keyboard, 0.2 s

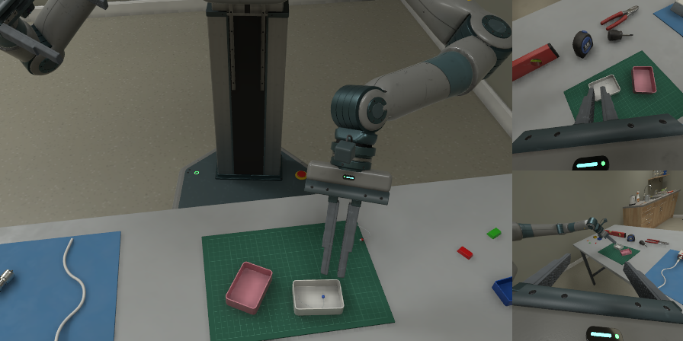R -321 434 817, 87 28 -40, -48 35 -81, 128. L 129 665 460, -13 80 -59, -97 1 23, 15. Camera 731, 0 70 72, 100 -1 0

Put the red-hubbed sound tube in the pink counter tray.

L> d18 r4 w24 e12
